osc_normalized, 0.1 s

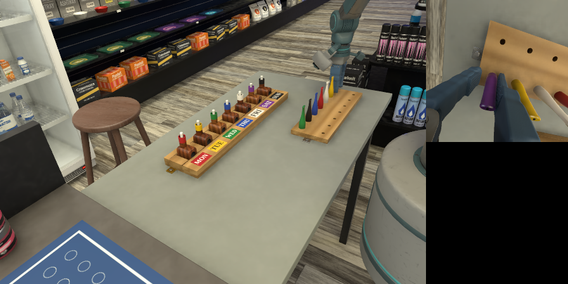R 566 -369 31, 0 1 -100, -29 96 1, 31. Base. Camera -75 642 559, 69 -47 -55, -60 -80 -8

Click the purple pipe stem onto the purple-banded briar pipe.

[0.003, 0.000, 0.000, 0.000, 0.000, 0.000, 0.30, 0.000, 0.000, 0.000]
